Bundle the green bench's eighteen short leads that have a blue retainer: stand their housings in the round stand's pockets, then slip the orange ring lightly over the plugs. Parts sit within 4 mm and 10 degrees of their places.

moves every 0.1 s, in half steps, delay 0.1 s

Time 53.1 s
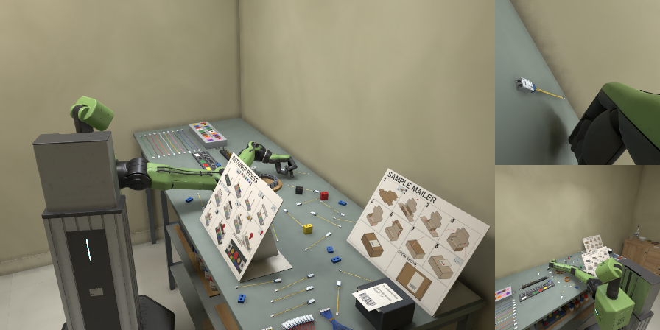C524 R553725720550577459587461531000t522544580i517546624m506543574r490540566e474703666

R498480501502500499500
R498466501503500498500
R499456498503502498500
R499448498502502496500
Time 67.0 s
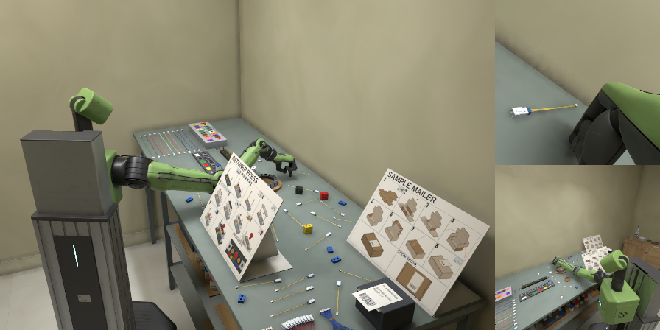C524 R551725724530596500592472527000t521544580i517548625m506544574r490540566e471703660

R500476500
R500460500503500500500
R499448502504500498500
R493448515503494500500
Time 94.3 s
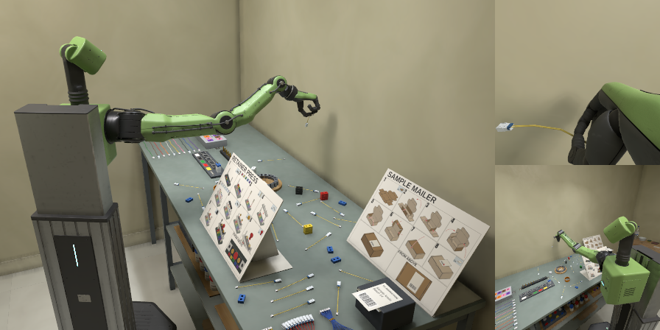C524 R574645703540591499588462528000t517539606i519551608m507543571r490540563e478638655

R540444474487486447500
R525444492484482450500
R511450506482478453500
R499458520479474456500
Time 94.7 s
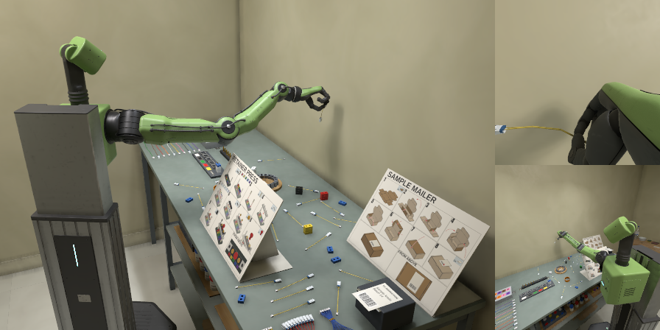C524 R585633696572569496564435541000t517539606i519551608m507543571r490540563e481641644

R490466531478470458500
R480478540475466461500
R470490548474464465500
R464504553473462470500
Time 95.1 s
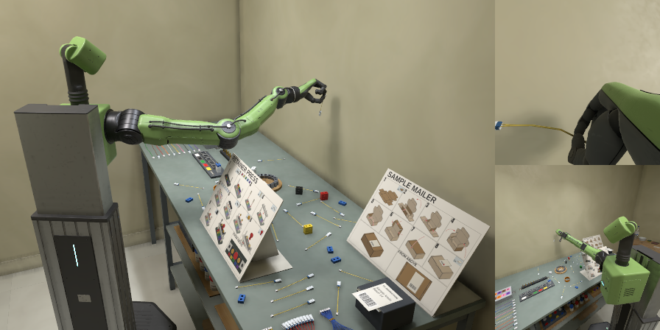C524 R583624703590544504531429563000t517539606i519551608m507543571r490540563e483640634

R458514554472462471500
R452528554471460476500
R448538550470460477500
R446550546468460479500
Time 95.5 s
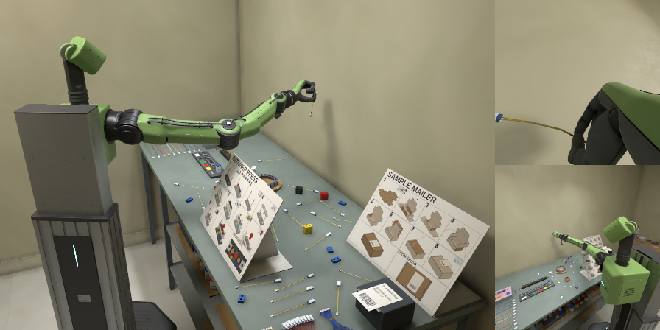C524 R576626713594528521501439579000t517539606i519551608m507543571r490540563e484638629

R444556539468458482500
R442566532467458483500
R441572524469458484500
R442580514469456484500
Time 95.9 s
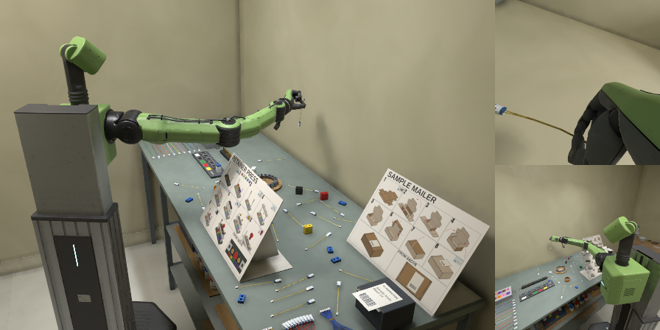C524 R563638724587521545464464586000t517539606i519551608m507543571r490540563e484635626

R442584504467456486500
R442586491467456486500
R444588480469456487500
R449586465471456488500
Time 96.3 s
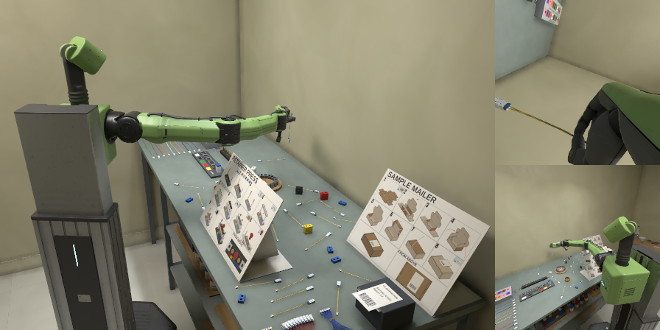C524 R550657726571525566435489575000t517539606i519551608m507543571r490540563e484634624

R450582453471454488500
R456574440472454487500
R463564432476456488500
R471546434481462489500
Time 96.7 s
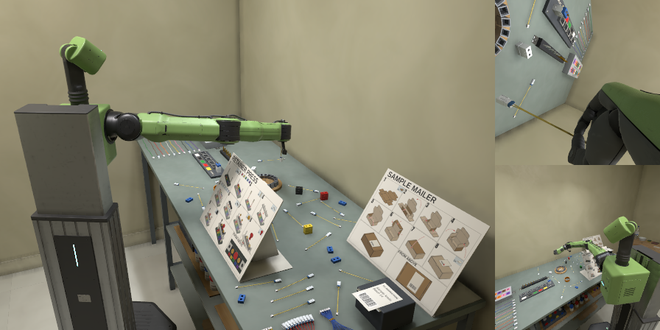C524 R539675718549535580414510549000t517539606i519551608m507543571r490540563e484633624

R481530445486470491500
R490514468491482495500
R496504489
R498498499500500500500
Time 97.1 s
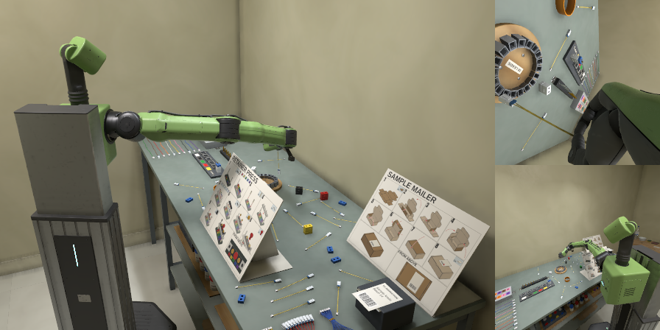C524 R534683706533540585406520528000t517539606i519551608m507543571r490540563e484632624

hold
hold
R494504501500498497500
R489510501501494496500
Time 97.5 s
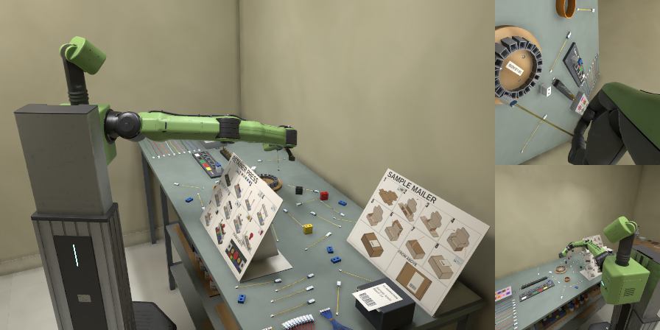C524 R534682706533540585406520527000t517539606i519551608m507543571r490540563e484632624

R486514501501492493500
R484518500502490491500
R482520500504492493500
R483520502502494494500
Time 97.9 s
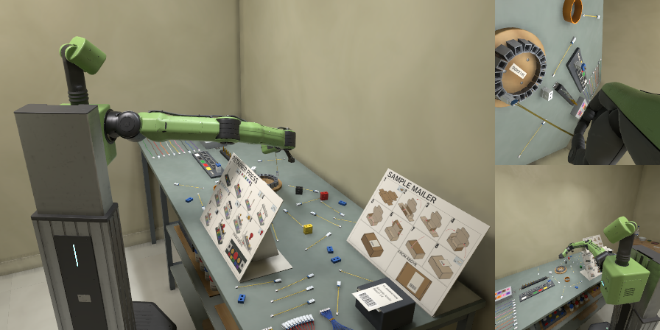C524 R531685707530538587405524522000t517539606i519551608m507543571r490540563e484633624

R487516503
R492512501
R493506499
R496502499500500500500
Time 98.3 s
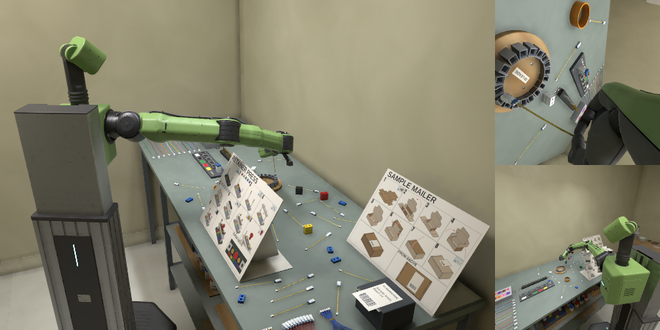C524 R529689707528536589405526520000t517539606i519551608m507543571r490540563e484635623

hold
R500502500
hold
hold
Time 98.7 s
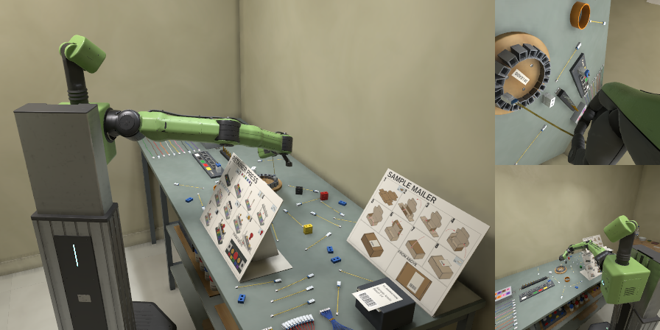C524 R528689707529536589406526520000t517539606i519551608m507543571r490540563e484634622

R498500499500496497500
R498500496499492494500
R498502496499492494500
R498502496499494494500
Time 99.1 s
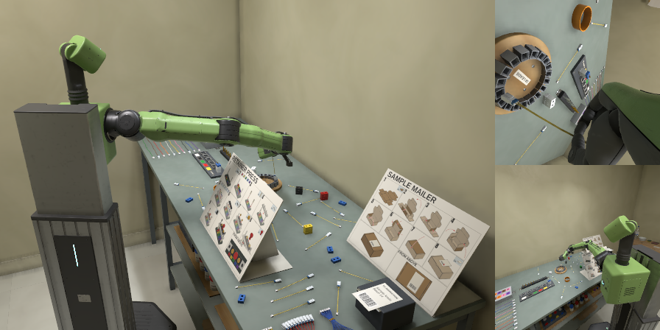C524 R528690706527536589406528517000t517539606i519551608m507543571r490540563e484634623

R497504497499496494500
R497508497499498494500
R498508499
R498508499500500497500
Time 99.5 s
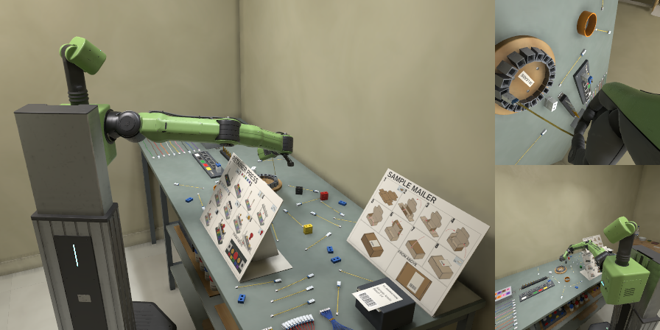C524 R527690706525535590406531514000t517539606i519551608m507543571r490540563e484634623

R495510496500500503500
R494510492501502508500
R494510492501502508500
R495510493
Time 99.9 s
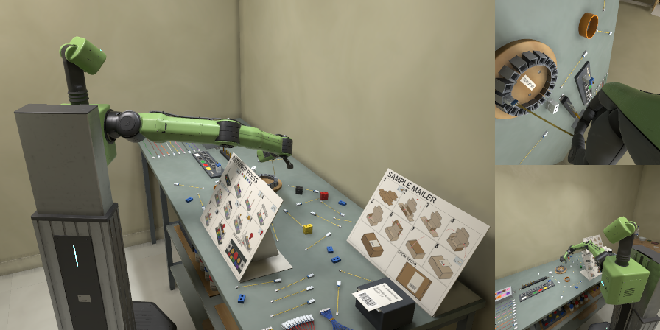C524 R527693705525535590406531514000t517539606i519551608m507543571r490540563e484636622

R495508493500500503500
R496504492500500503500
R498500490502500504500
R499500489
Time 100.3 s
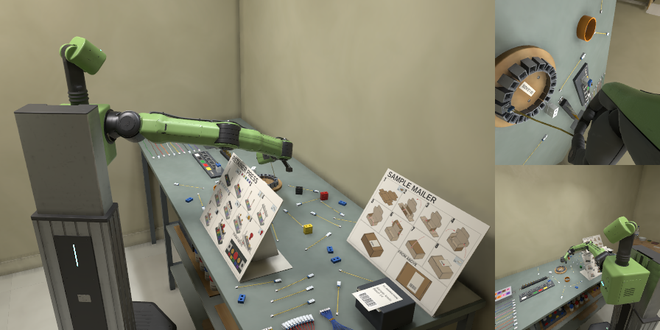C524 R526695703524536590405527515000t517539606i519551608m507543571r490540563e484637621

hold
R498500499500500500500
hold
hold
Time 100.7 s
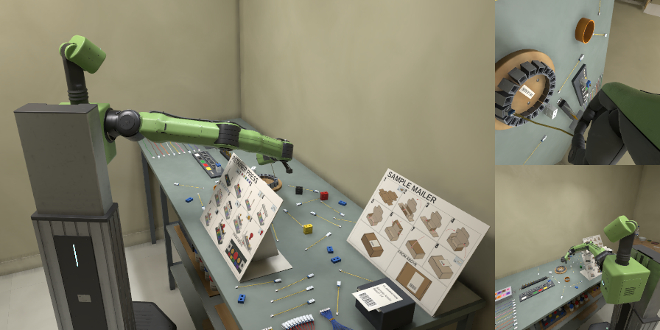C524 R526695702524536590405526515000t517539606i519551608m507543571r490540563e484637620

Ri500499499r500500499
Rt500501500r500500499
Rt500499500i500501500r500500501
Rt500497500i500502500r500500501
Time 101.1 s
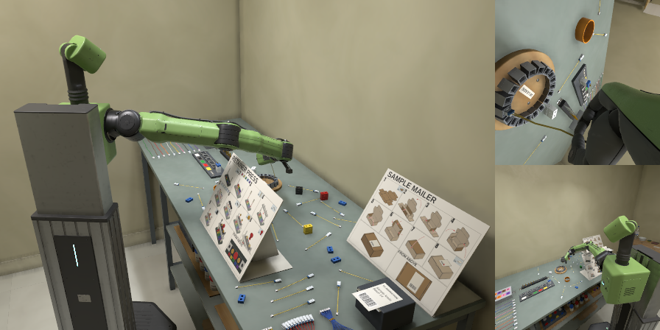C524 R526695702524536590405526515000t517539606i519551608m507543571r490540562e484637620

Rt500496500i499504500
Rt500491500i499510500m500500501r500500501
Rt500491500i498512500m500500502r500500502
Rt500494500
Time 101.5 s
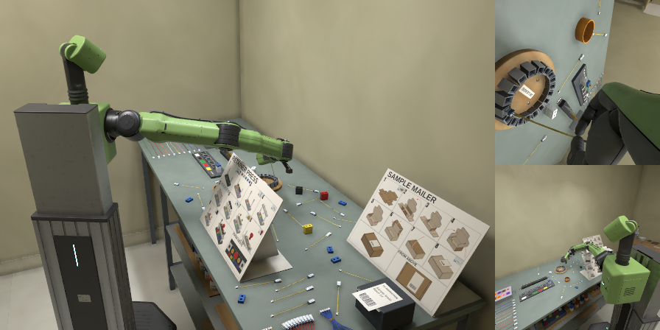C524 R526695702524536590405526515000t517535606i519556608m507543571r490540564e484637620

Rm500500502
Rm500500502r500500501
hold
hold
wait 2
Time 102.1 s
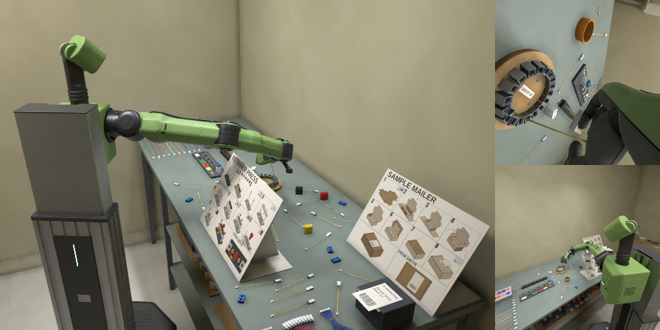C524 R526695702524536590405526515010t517529606i517565608m507543574r490540566e484637620

R500500497500498500500
R497500487499494504500
R495500475498490506500
R493498468498490506500
R490496465498490506500
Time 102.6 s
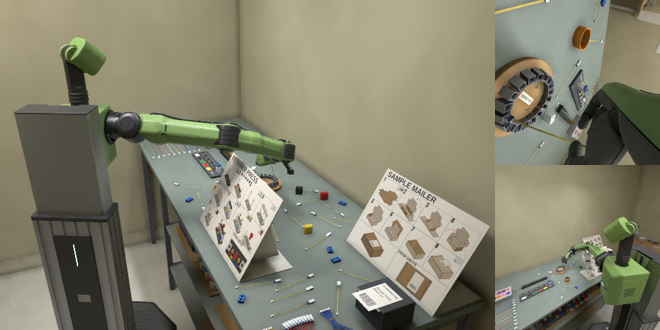C524 R525695699519537591403523510010t517529606i517565608m507543574r490540566e484639621

R486490457498486509500
R487480453497482510500
R490462455499480510500
R491450467499480510500
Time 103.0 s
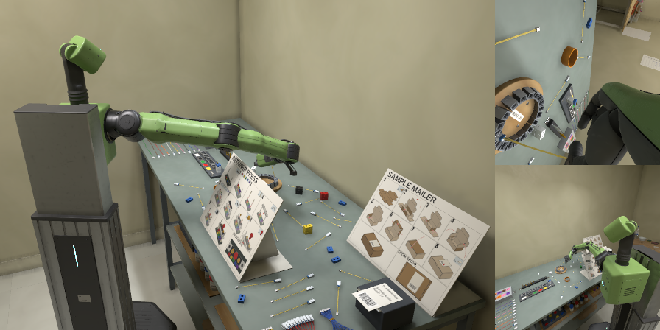C524 R522692689506540592401517499010t517529606i517565608m507543574r490540566e484638620

R493462481501488506500
R495484493500494503500
hold
hold
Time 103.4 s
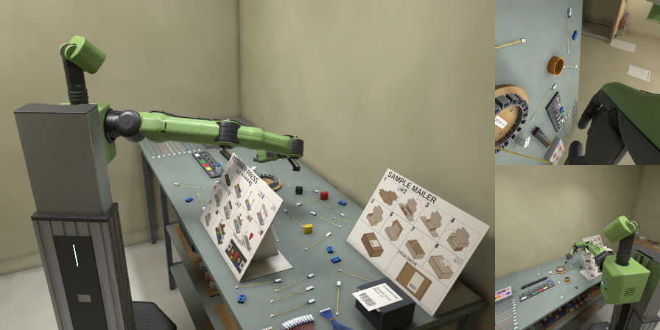C524 R521686686498539592401514492010t517529606i517565608m507543574r490540566e484636621

hold
hold
R481500526497502510500t500501499i500498499
R461500553492504522500t500502499m500500498r500500498
R446492577488508529500t500501500m499500500r501500500
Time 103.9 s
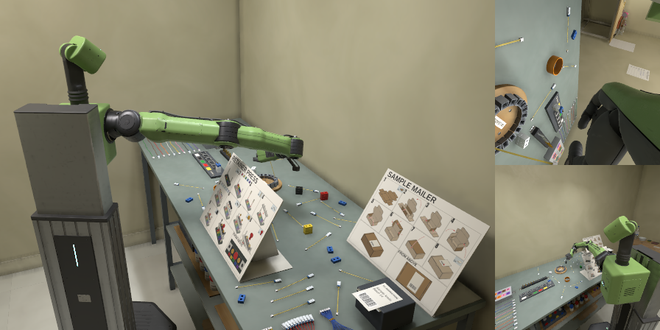C524 R519686688497540592401511492010t518529606i517565608m507543574r490540566e484636621

R440478594489512535500t500501500m500500499r500500499
R447460604492520535500i500499500m500500499r500500499
R461444606496526533500t500501500m500501498r499500498
R482426602500532531500m500500502r500500501
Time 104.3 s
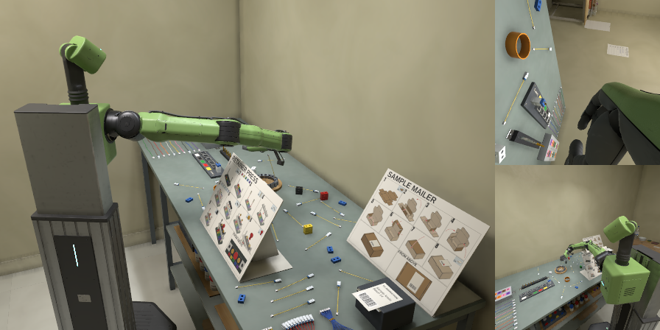C524 R508682706495546589401487502008t518531606i518563607m506543573r490540565e484635623

R503414593504536529500t500501500i500499500m500500501r500500501
R523406582509540526500t500499500i500500501m500500502r500500502
R539402572515542526500t500501500i500499500m500501500r500501500
R554398558519544527500m500500501r500500501
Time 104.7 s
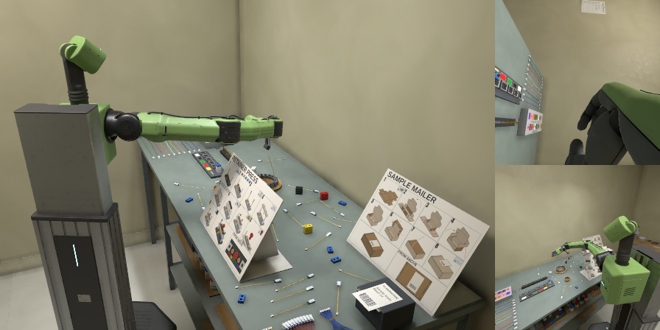C524 R508664726508545589409466526007t517531606i518563608m506543573r490540565e484633624

R564398545522544526500t500501501
R572402532522544526500
R579406521524544528500
R583410509525544529500
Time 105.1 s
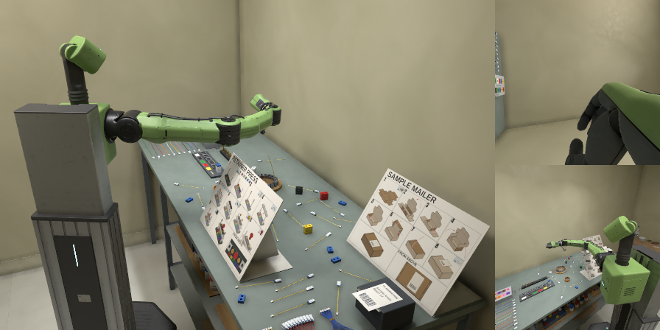C524 R521643736528536589430445545006t517532607i518562608m506543574r490540566e484634625

R587418499527544530500
R587428489527542530500
R586438481527542530500
R586448475526540532500
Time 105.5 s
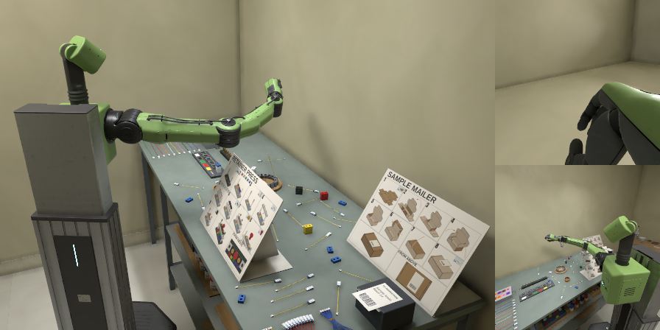C524 R539625736548529583460424550006t518532607i518562608m506543574r490540566e484637627

R584458471526538532500
R581470468524538533500
R577486467525538536500
R574498468523536538500
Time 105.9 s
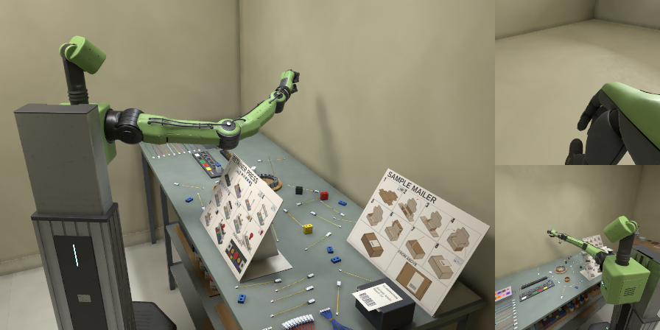C524 R557616730563529572494409542006t517532607i518562608m506543574r490540566e483640631

R567510470522534539500
R560524475521534541500
R552534481518532544500
R539546491514530546500
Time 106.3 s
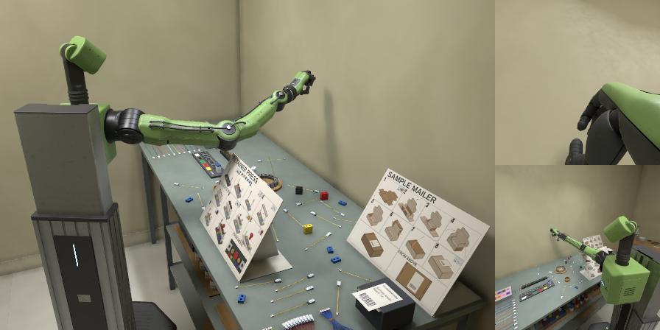C524 R572618722570538560530407524006t517532607i518562608m506543574r490540566e482643638

R528556500513528547500
R515566513509524549500
R499572523506520552500
R476576538502516554500
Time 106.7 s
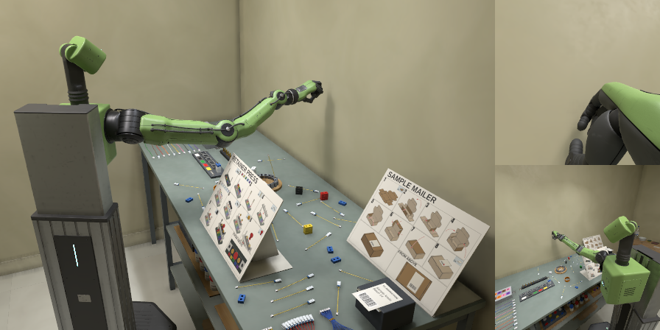C524 R578631722564557551563423506006t517532607i518562608m506543574r490540566e479645650

R456576549499510554500
R437572560496506551500
R424564567492500548500
R414554572490496544500
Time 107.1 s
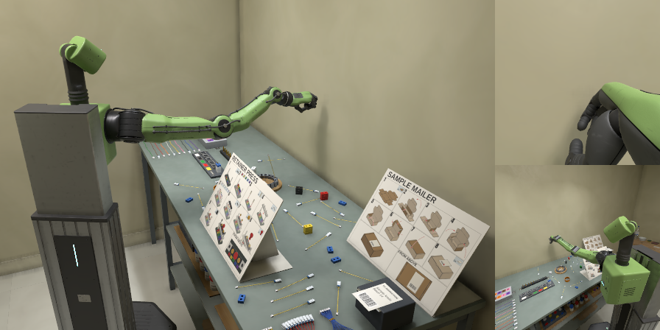C524 R569648732542578547588453500006t517532607i518562608m506543574r490540566e473643663

R406542573490492541500
R401532569488490537500
R397524568487486531500
R395516564487484528500
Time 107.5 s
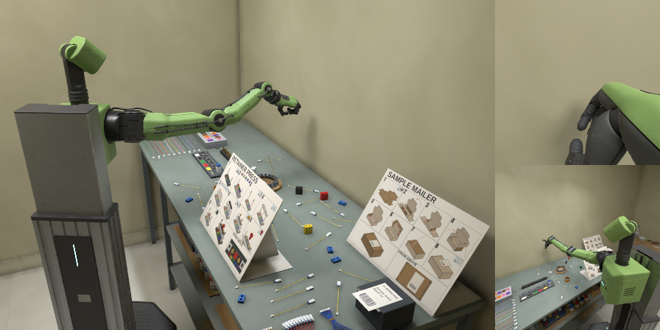C524 R549658748514590542598482507006t517532607i518562608m506543574r490540566e467639675

R397510558488484527500
R411504548489486522500
R429500535492488516500
R461498519495492509500
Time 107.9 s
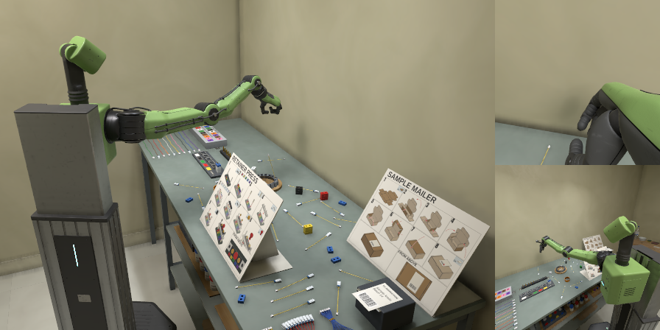C524 R527661760492594534598501519006t517532607i518562608m506543574r490540566e459635684

hold
R500498500
hold
R500500500
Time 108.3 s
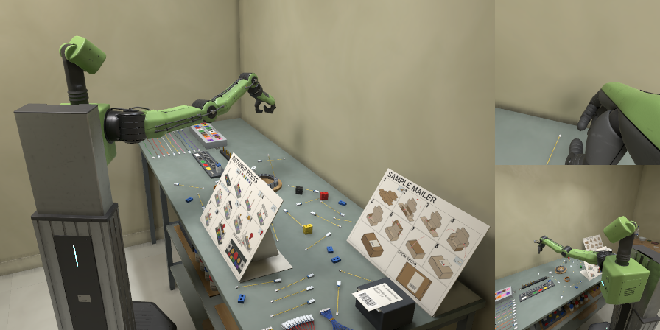C524 R521661762487594531597506522006t517532607i518562608m506543574r490540566e458634686

R500506500e500508500
R500516500e500518500
R500526500e500528500
R500536500e500538500
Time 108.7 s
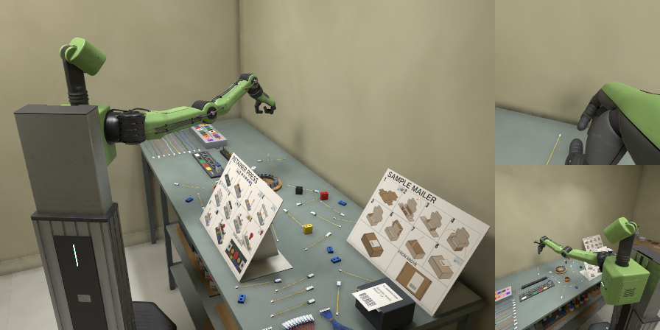C524 R521662762487594531597506522006t517532607i518562608m506543574r490540566e458635686

R498546499e500546500
R498556499e500550500
R500556500e500550500
R500552500e500548500
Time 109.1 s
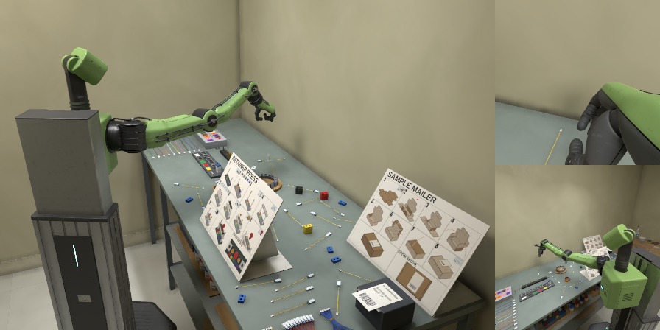C524 R521672762487594531597506522006t517532607i518562608m506543574r490540566e458645686

R498544499e500546500
R498546499e500546500
R498546499e500546500
R498544499e500546500
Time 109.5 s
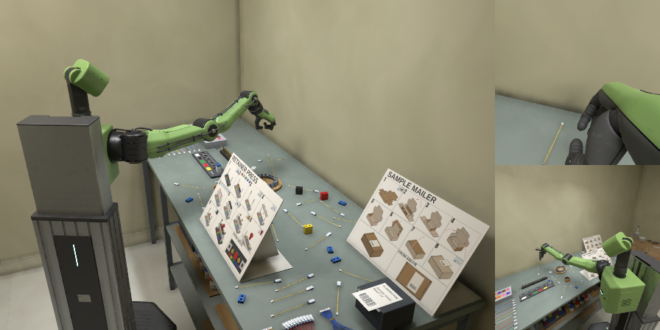C524 R521683762487594531597506522006t517532607i518562608m506543574r490540566e458655686

R498546499e500546500
R498546499e500546500
R500546500e500546500
R500544500e500544500
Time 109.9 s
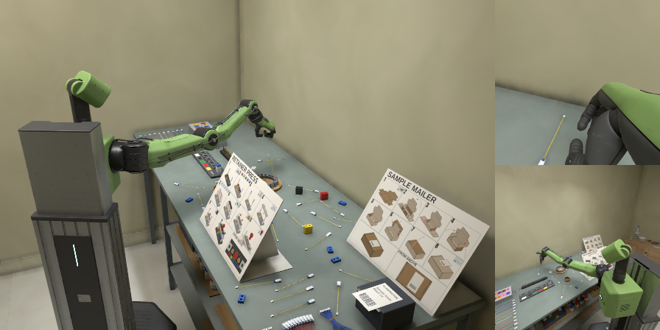C524 R521693762487594531597506522006t518532607i518562608m506543574r490540566e458665686

R498544499e500546500
R498544499e500546500
R498544499e500546500
R500540500e500544500
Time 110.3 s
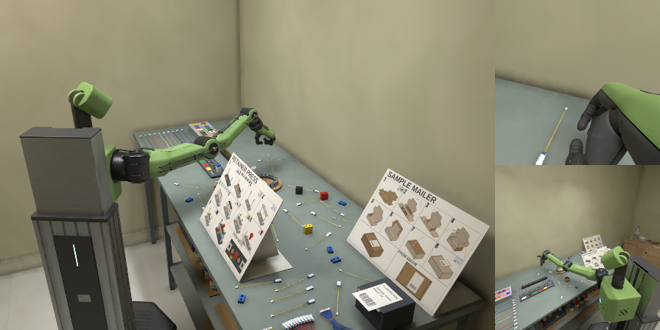C524 R521702762487594531597506522006t517532607i518562608m506543574r490540566e458675686

R500532500e500540500
R498520499e500526500
hold
hold
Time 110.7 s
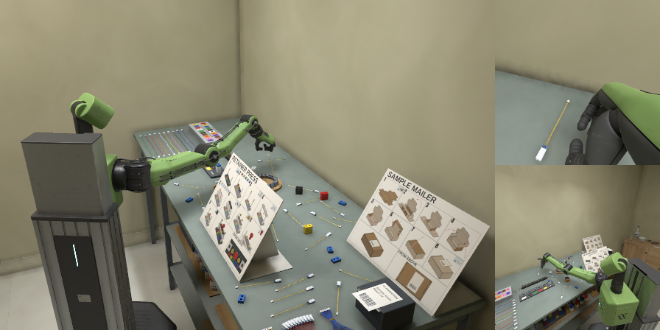C524 R521710762487594531597506522006t517532607i518562608m506543574r490540566e458683686

hold
hold
Ri500501500
Rt510504502i500506503m500500504r500500501
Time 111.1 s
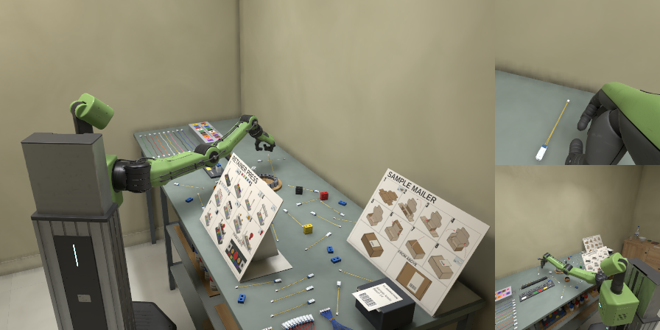C524 R521709762487594531597506522006t518532607i518562608m506543574r490540566e458683686

Rt532519500i498532511m498509529r500498513
Rt545537490i503561503m496549551r497521545
Rt538551476i505565491m497594534r494571550
Rt513555467i509546483m500596504r493604518
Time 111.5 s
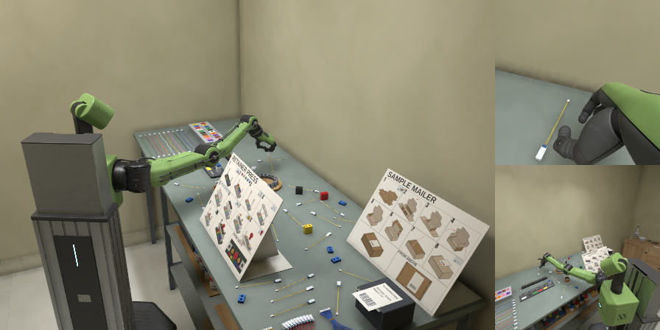C524 R521709762487594531597506522007t537540610i516580617m506545591r490538573e458683686

R500500500t492542472i507520487m502563481r495586488
Rt487523484i504508494
Rt489505499i499496504m500499500r500509491
Rt496488508i492465523m499463517r500483511
